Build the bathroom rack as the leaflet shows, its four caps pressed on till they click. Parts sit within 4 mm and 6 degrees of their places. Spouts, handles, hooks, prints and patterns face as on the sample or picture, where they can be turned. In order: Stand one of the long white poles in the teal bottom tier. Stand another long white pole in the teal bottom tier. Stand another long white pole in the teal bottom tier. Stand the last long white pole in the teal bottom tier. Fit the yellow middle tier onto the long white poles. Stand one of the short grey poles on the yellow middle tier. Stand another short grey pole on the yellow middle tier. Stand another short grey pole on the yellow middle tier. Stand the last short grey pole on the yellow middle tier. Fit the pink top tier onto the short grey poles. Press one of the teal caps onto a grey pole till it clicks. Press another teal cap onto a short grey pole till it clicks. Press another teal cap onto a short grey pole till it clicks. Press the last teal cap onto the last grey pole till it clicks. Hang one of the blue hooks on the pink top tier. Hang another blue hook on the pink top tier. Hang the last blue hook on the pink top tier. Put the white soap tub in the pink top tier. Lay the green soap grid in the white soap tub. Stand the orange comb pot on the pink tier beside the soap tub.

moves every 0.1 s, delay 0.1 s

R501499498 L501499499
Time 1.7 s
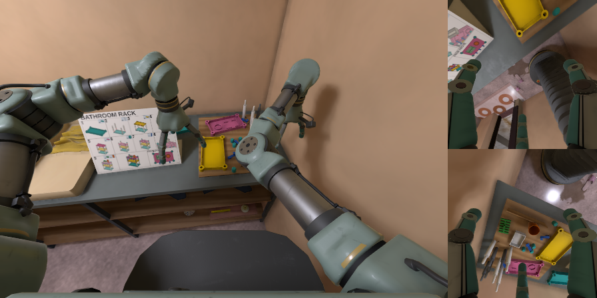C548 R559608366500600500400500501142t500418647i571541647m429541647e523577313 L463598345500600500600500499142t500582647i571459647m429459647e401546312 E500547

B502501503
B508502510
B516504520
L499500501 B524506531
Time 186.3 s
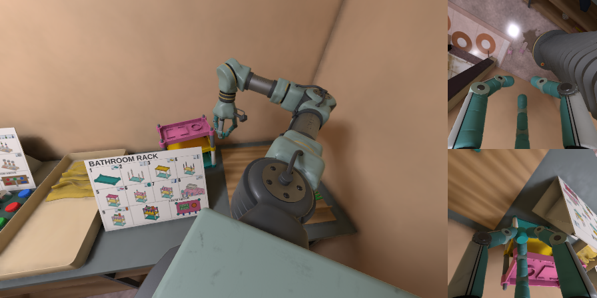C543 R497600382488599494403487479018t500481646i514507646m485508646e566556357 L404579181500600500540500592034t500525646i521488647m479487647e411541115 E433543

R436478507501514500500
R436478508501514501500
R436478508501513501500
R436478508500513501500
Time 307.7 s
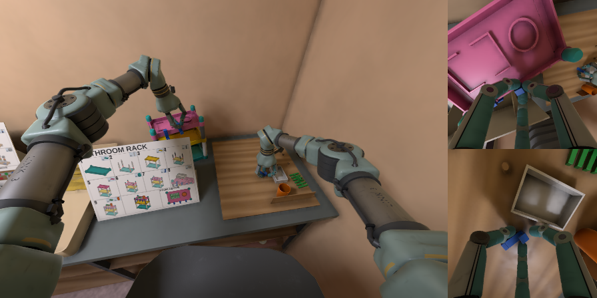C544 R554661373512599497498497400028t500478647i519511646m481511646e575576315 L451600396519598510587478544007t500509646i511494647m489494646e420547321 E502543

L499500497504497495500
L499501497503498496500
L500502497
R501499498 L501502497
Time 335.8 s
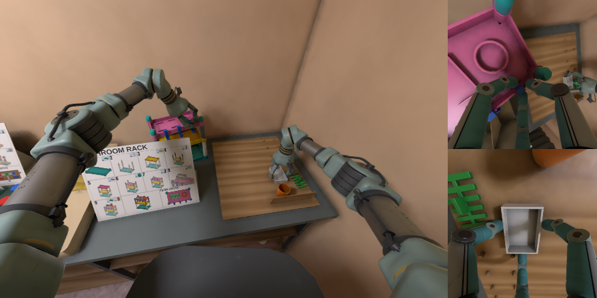C544 R570660374500600500407500537072t500457646i539522647m461522647e588586307 L464603403538589526579454540020t500517646i516491647m484492647e418555320 E502543

Rt500500501i499500500m505498500
Rt500502499i496498499m504498499
Rt500506499i491495498m508495498
R500497498t500510497i488492497m510494497
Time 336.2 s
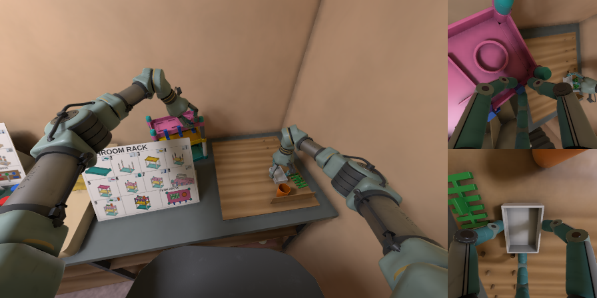C544 R570660374500600500407500537068t500458647i537522647m464521647e588586307 L464603403538589527579454540022t500519646i516491647m484491647e418555320 E502543

R500491498
R500482498t500509498 L500498497
R500468498
R499456498
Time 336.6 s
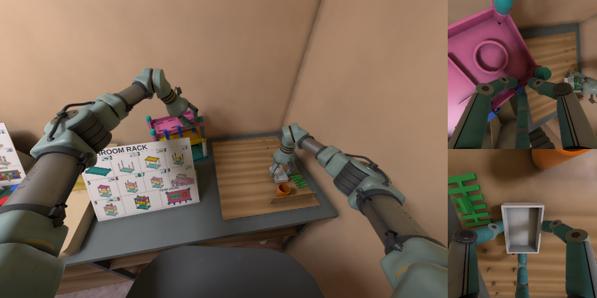C544 R571656374500600500407500537066t500460646i536521646m465520646e589585306 L464603403538589527579454540022t500519646i516491647m484491647e418555320 E502543

R499443498i490492498
R499435498 L500497497
R500431498 L500491498
R500430498 L500484498
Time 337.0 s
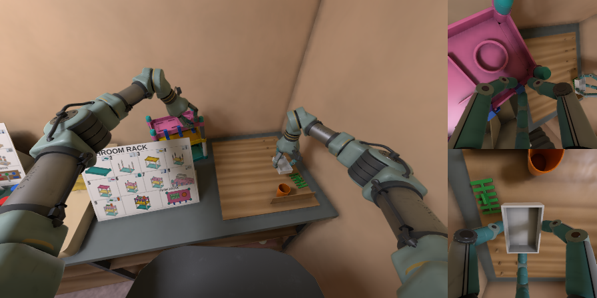C544 R570637374500600500407500538066t500459646i536521646m466520646e595576307 L464603403538589527579454540022t500519646i516491647m484491647e417555320 E502543

R500430498 L500475498
R500429498i490492498m508494499 L501470498
R499429498 L500471497
R500430498 L499477497
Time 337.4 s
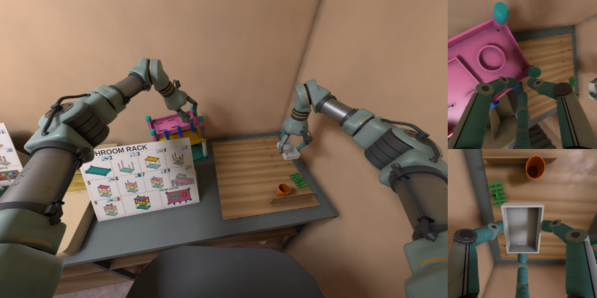C544 R570612374500600500407500537066t500459646i536521646m465520646e598561308 L464594403538589527579454540022t500519646i516491647m484491647e418551320 E502543

R500433499
R499436499 L499494497
R499444499 L500498497
R499453498i491491498m508494498
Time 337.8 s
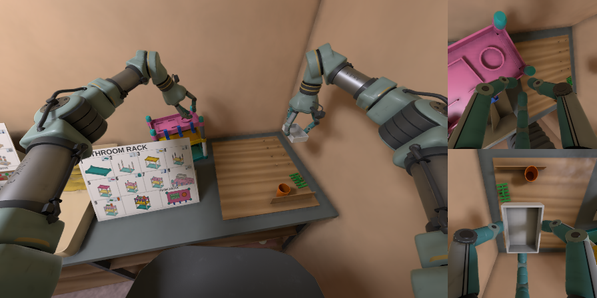C544 R570589374500600500407500538066t500459646i536521646m465520647e597545309 L464590403538589527579454540022t500519646i516491647m484491647e419547321 E502543

R500466498
R500476497
R500487498
R500494498
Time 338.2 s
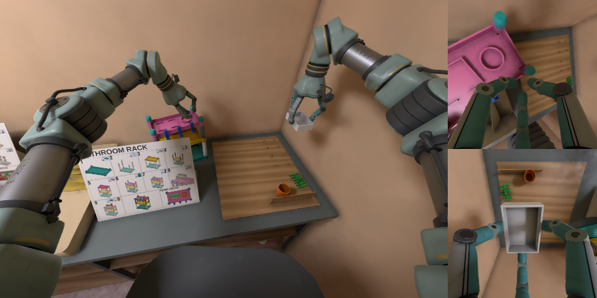C544 R571577374500600500407500538066t500459646i536520646m466520646e594536309 L464590403538589527579454540022t500519646i516491647m484491647e419547320 E502543

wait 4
Rm507494498
hold
R499500497
L500499497
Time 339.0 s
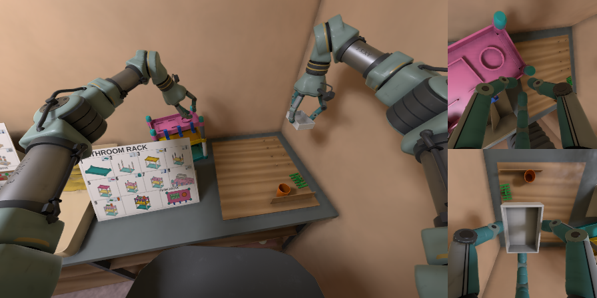C544 R571577374500600500407500538066t500459646i536520646m466519646e593535309 L464590403538589527579454540022t500519646i516491647m484491647e418547320 E502543

hold
R500498498
Rt500510498i491491497m506495498
B500500502
B500500509
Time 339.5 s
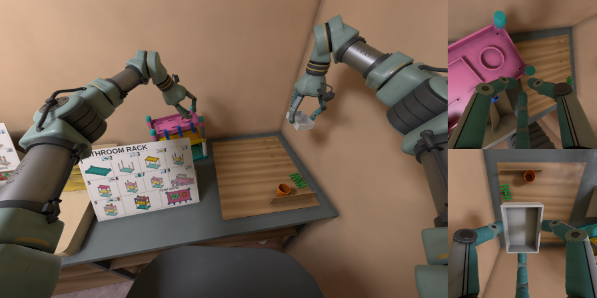C544 R570577374500600500407500538066t500459646i536520646m465519646e594535309 L464590403538589527579454540022t500519646i516491647m484491647e418547320 E502543

B501501519
B502501530
B502502540
R497499499 L497499498 B502502549
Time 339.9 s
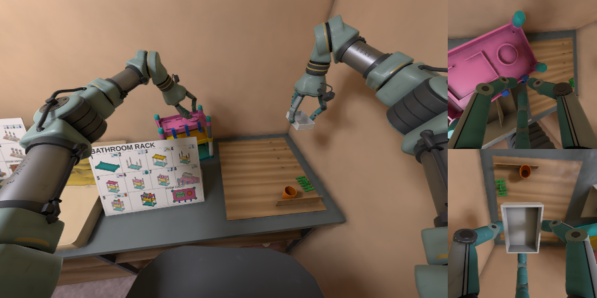C544 R570577374500600500407500538066t500459646i536520646m465519646e594535308 L463590403538589527579454540022t500519646i516491647m484491647e419547322 E502543

B503503558
B504503565
B504504572
Rt500509498m505495499 B503504577
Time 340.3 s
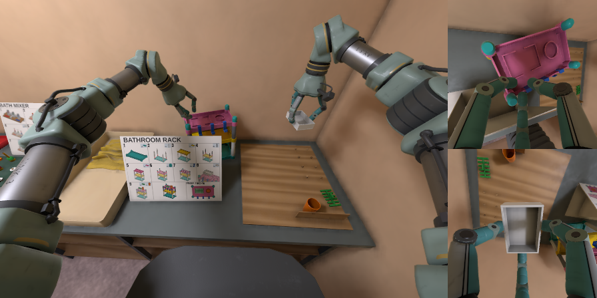C544 R570577374500600500407500538066t500459646i536520646m465519646e596535306 L463590403538589527579454540022t500519646i516491647m484491647e421547322 E502543

B503504581
B504503584
B505504586
B504504586
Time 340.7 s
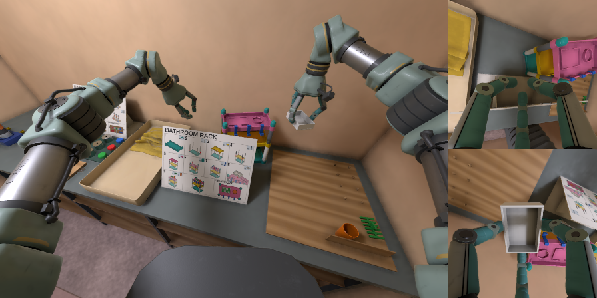C544 R570577374500600500407500538066t500459646i536520646m465519646e597535305 L464590403538589527579454540022t500519646i516491647m484491647e421547322 E502543

B504504585
B504504582
B504504578
B503503573
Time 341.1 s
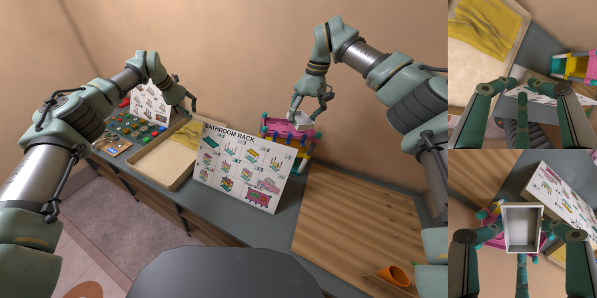C544 R570577374500600500407500538066t500459646i536520646m465519646e596535306 L463590403538589526579454540022t500519646i516491647m484491647e421547322 E502543

B503503567
B503503560
B503503551
B502502543
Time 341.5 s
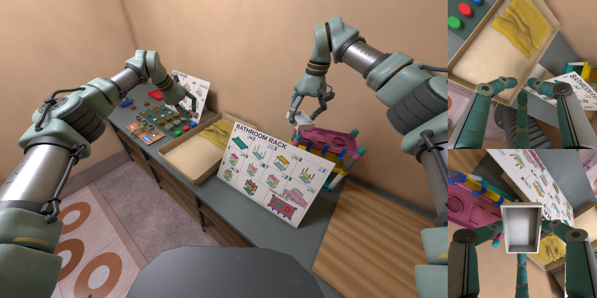C544 R570577374500600500407500538066t500459646i536520646m465519646e596535307 L464590403538589527579454540022t500519646i516491647m484491647e420547322 E502543

B502501533
B501500522
B500500511
hold
